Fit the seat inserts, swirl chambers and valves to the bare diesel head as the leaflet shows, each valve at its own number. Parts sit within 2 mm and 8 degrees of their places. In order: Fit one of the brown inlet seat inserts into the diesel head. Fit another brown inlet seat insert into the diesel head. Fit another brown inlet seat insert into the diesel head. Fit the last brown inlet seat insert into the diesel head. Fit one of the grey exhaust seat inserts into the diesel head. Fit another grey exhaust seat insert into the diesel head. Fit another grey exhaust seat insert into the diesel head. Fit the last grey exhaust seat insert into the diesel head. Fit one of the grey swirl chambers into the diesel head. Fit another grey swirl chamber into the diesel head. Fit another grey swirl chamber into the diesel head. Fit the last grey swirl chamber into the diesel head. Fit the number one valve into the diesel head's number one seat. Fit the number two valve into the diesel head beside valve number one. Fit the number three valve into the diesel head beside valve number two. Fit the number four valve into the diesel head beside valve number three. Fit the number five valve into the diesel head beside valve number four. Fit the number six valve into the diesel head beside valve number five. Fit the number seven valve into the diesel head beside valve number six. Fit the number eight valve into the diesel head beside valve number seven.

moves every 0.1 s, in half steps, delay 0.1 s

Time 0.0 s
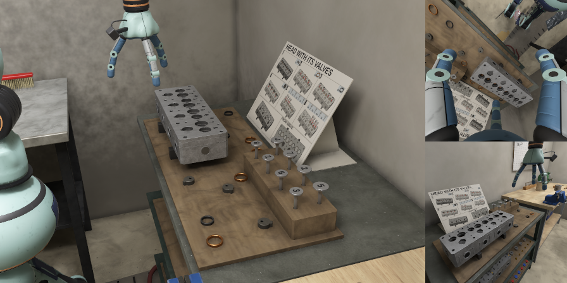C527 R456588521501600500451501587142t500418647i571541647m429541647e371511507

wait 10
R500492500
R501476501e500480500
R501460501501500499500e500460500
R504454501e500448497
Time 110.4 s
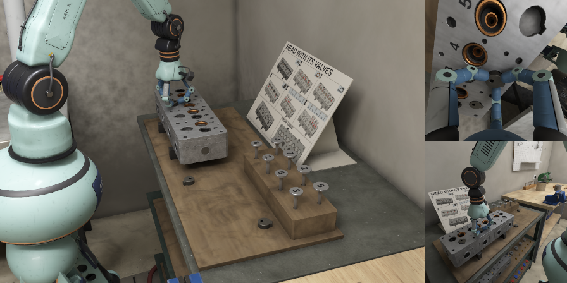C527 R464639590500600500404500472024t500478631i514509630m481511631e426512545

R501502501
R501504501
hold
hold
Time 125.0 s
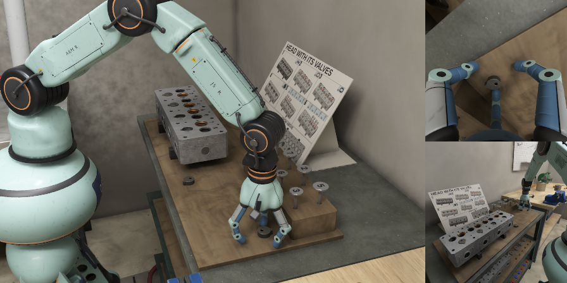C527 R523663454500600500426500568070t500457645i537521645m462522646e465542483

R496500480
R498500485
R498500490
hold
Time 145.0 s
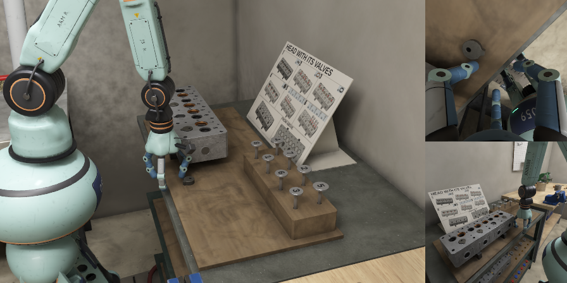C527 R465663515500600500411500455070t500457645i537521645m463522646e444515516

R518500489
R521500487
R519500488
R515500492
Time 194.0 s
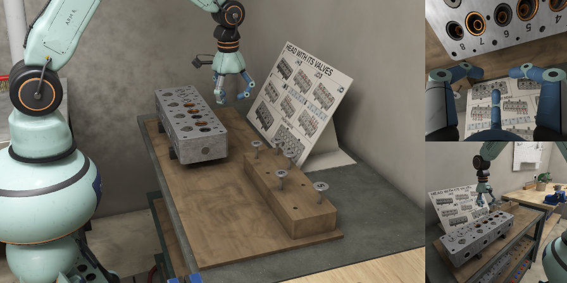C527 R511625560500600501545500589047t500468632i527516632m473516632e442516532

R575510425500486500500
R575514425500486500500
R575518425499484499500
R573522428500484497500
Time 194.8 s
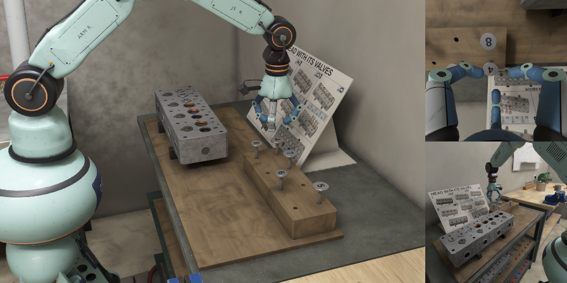C527 R540633530499600500524500597047t500468632i527516632m473516632e462532521

R500516500
R500508500
R500504500
R500502500500498500500
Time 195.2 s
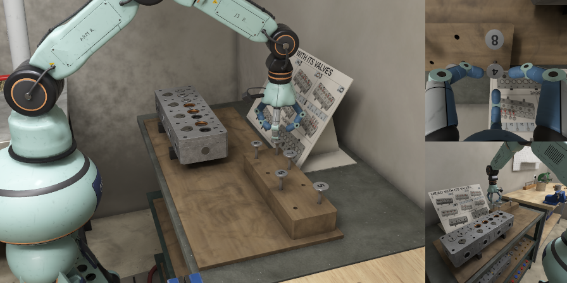C527 R541637529500600500523500597047t500468632i527516632m473516632e464534521

hold
hold
R500512500
R500524497t500503500i497498500m503499500
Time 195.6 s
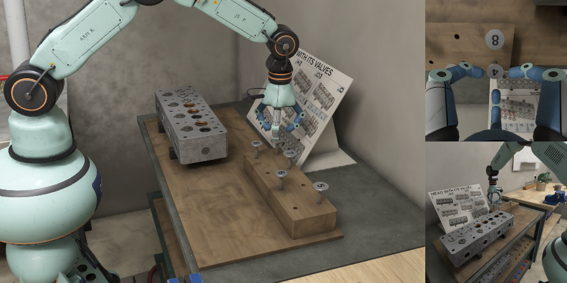C527 R541637529500600500522500598047t500468632i527516632m473516632e464534521

R500528497t500504499i493496497m507496497
R499526499t500503500i496498500m504498500
R500520500t500506501i496498501m504498501
R503510500t500505501i497498502m503498502
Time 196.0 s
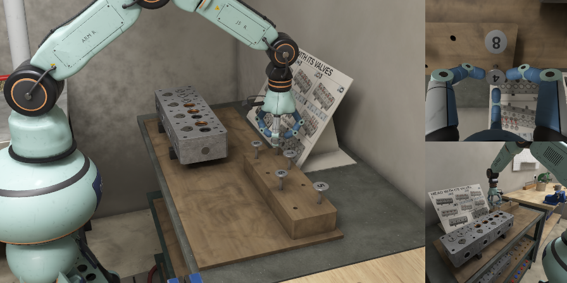C527 R540643528499600500522500598038t500472632i523513631m477513631e466536521

R500504500t500505500i496498500
Rt500503500i495497500m504497500
Rt500505496i491494494m509495494
Rt500512492i482489487m519489486
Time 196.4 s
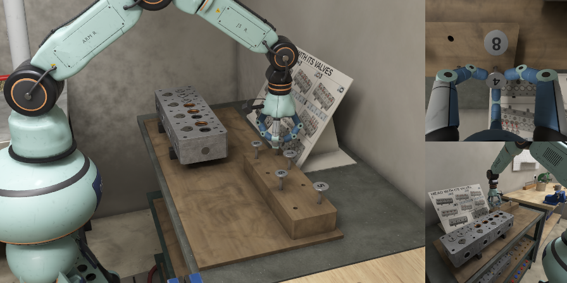C527 R540644528500600500522500598032t500476633i521512633m479512633e466537521

Rt500518487i476486478m525486478
Ri477487481m524487481
Rt500517489i478488483
Rm522486483
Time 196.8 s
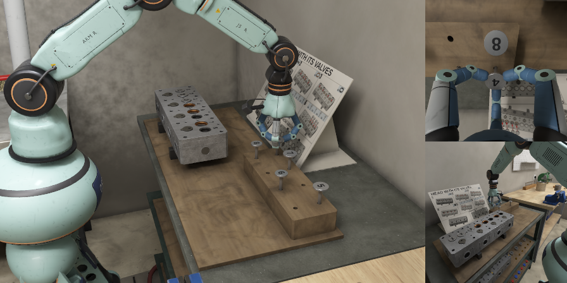C527 R540644528500600500522500598028t500477631i519510631m481512631e466537521

Rt500516490
hold
R500498500
R500490500
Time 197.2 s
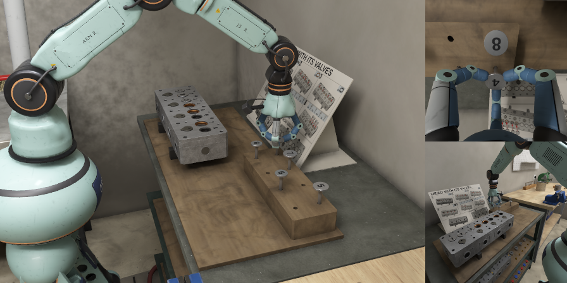C527 R541644528500600500522500598028t500478631i519511631m481512631e466537521

R500478500
R500462500
R500446500
R500430500
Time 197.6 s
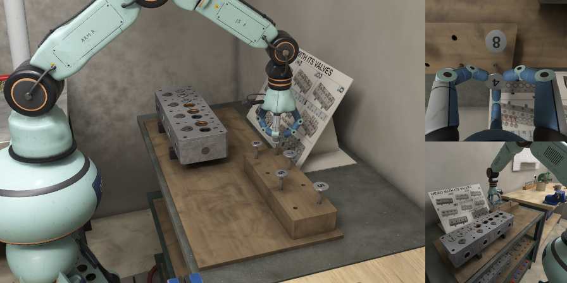C527 R541639528500600500522500598028t500478631i519511631m481512631e465535521

R500414500
R500402500
R493402504
R470422527
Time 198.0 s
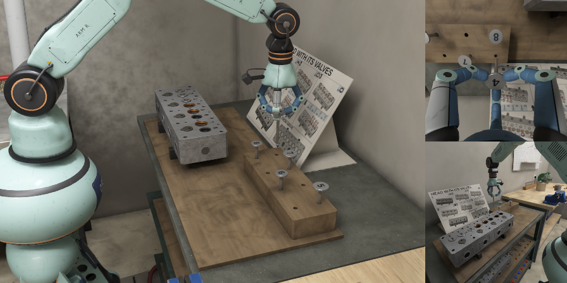C527 R541621528500600500522500598028t500478631i519511631m481512631e459528520

R444446551
R429466565
R425478569
R420486571i479488484m522485482
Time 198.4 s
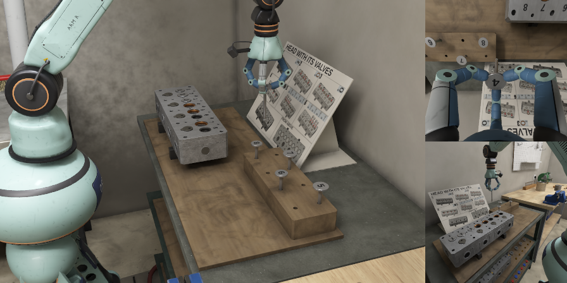C527 R530608538500600500522500598028t500478631i519511631m481511631e448519523

R420490571
R420492571
R420494571
R422496569
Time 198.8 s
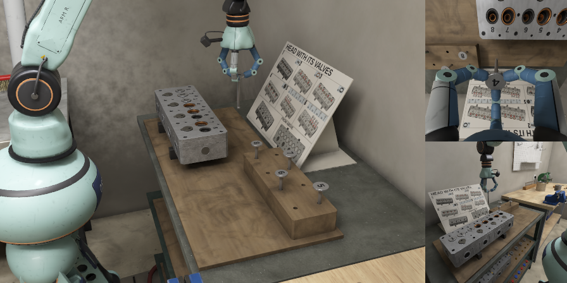C527 R513606554500600500522500598028t500478631i518511631m480511631e436511527

R422498572
R423500571
R422504569
R422508569
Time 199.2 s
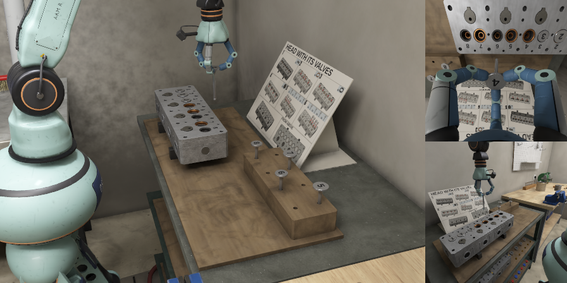C527 R496605570500600500522500598028t500478631i518511631m480511631e427507531

R425514569
R437520556
R452528543
R475530523
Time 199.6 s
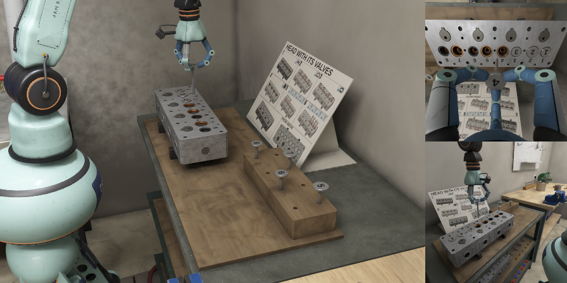C527 R480608585500600500522500598028t500478631i518511631m480511631e421506534

R493528507
R500520500
R500510500500500500500
R500506500
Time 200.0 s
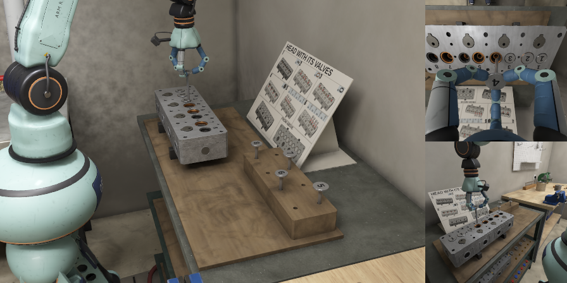C527 R477614588500600500522500598028t500478631i518511631m480511631e422507536

hold
Rt500517489i479487485
hold
hold
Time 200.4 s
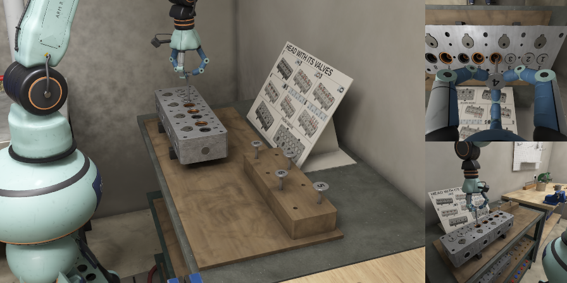C527 R477615588500600500522500598028t500478631i518511631m480511631e423507537

R501510499500494500500
R503522497500488500500
R503532497500490500500
R501536499
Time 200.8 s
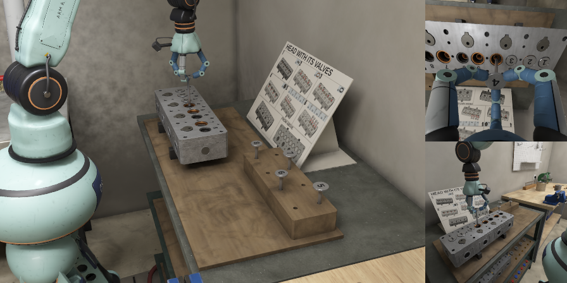C527 R477618588500600500517500599028t500478631i518511631m480511631e424508538

R500540500
R499540501
R497538503
R497538503
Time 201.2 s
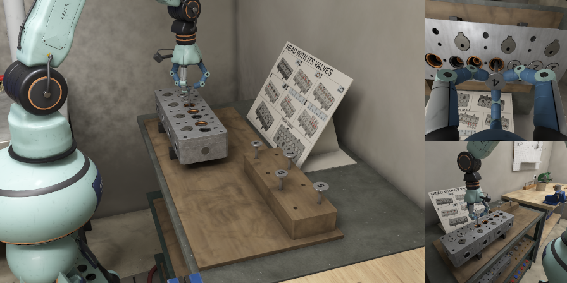C527 R477627588500600500516500599028t500478631i518511631m480511631e427510541

R499538501
R500538500
R500532500
R500526500
